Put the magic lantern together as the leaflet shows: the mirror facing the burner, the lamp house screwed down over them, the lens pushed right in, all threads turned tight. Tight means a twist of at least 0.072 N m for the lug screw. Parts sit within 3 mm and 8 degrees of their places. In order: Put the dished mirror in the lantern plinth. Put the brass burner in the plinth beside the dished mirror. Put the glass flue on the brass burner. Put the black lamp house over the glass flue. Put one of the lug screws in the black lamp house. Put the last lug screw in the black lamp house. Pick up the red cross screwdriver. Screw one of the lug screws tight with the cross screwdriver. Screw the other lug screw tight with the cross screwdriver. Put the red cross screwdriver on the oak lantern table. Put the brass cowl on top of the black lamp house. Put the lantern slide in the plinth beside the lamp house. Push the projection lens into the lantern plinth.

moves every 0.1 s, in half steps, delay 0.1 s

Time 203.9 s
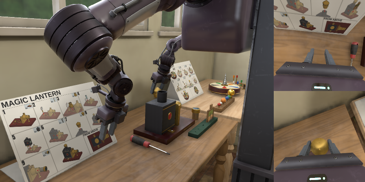C515 R530582569475592529577500564057e613477555 L475593438476595520558497581037e478504349

R509434393499486498500
R508434394500486500500
R502434393500484500500
R498434391500484500500
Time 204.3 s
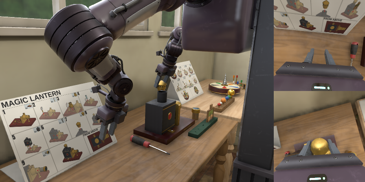C515 R532569548472592527570500572057e616475554 L475593438476595520558497581037e478504349

R494446391500484500500
R489468392500484500500e414496517
R492488413502488499500
R496506456502494499500
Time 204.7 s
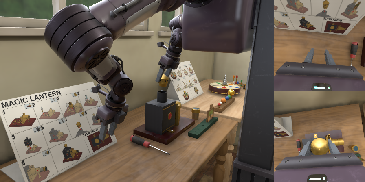C515 R531558525468592523560501580057e606474557 L475593438476595520558497581037e478504349

R501512487
R504506499
hold
hold
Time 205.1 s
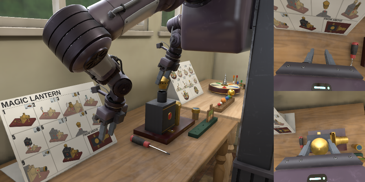C515 R530560519468592523558500581057e599475557 L475593438476595520558497581037e478504349

hold
hold
hold
R499500498 L502500499
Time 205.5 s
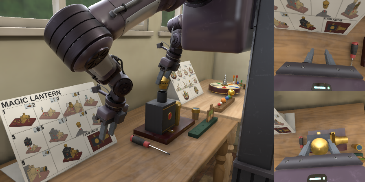C515 R530560519468592523558500581057e599475557 L475593438476595520558497581037e478504349

hold
L502500499
hold
hold
R503504500
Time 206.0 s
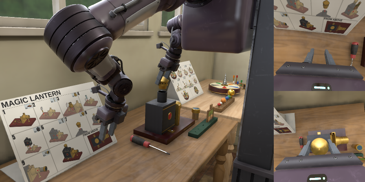C515 R530560519468592523558500581057e599475557 L475593438476595520558497581037e478504349

R501508502
R501512502499500498500
R502514499
R502514496
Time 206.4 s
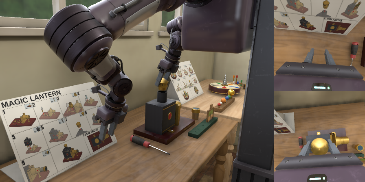C515 R529562520469592522558500581057e599476557 L475593438476595520558497581037e478504349

R503510498
R502508499
R502506499
hold
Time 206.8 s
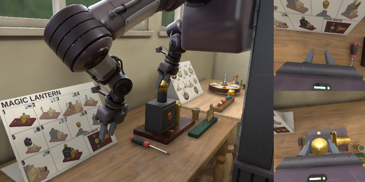C515 R529565520469592522558500581057e599477557 L475593438476595520558497581037e478504349

R502500499
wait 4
R503498498
hold
hold
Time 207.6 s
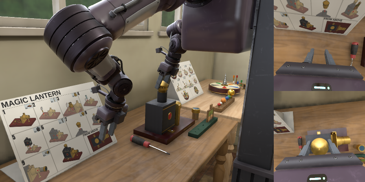C515 R530565519469592522558500581057e599477557 L475593438476595520558497581037e478504349

hold
R503502500
R503506500
R503508498
R503510498
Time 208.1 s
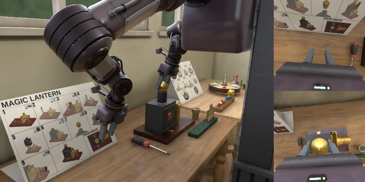C515 R530566519469592522558500581057e600477557 L475593438476595520558497581037e478504349

R502510499
R502508499
hold
hold
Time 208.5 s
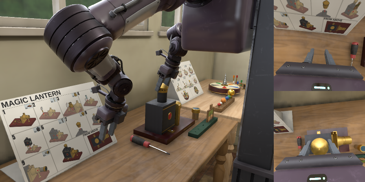C515 R530568519469592522558500581057e600478557 L475593438476595520558497581037e478504349

R502502499500500500515
hold
hold
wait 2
R502500499
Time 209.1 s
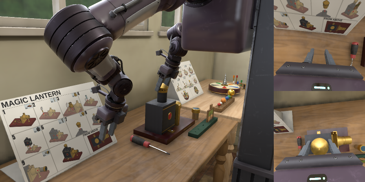C515 R530568519469592522558500581066e600478557 L475593438476595520558497581037e478504349

R503494498
R508482494
R513466491
R519452489
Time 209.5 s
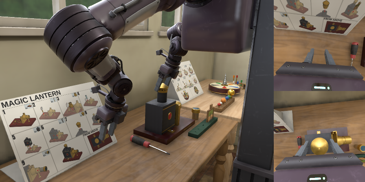C515 R530567519469592522558500581072e600478557 L475593438476595520558497581037e478504349

R521444492500502500465
R524448520496514498500
R530462555490526497464
R535492583488540497500
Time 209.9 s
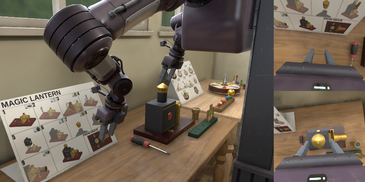C515 R534556519470593522562501579072e604474557 L475593438476595520558497581037e478504349

R543520595489550495500
R560538580495554493500
R576544559501558492500
R586544542504560492500
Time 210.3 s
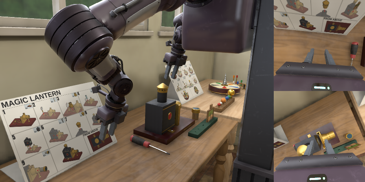C515 R544559538482595524585503552036e620472553 L475593438476595520558497581037e478504349

R589542532507558495500
R592542525508558494500
R594544519509558496500
R597544512510558497500
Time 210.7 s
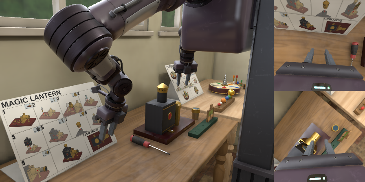C515 R566570547502594533600497503036e628473550 L475593438476595520558497581037e478504349

R602544506512558496500
R605544496517556496500
R603544490519552496500
R589542490515542497500
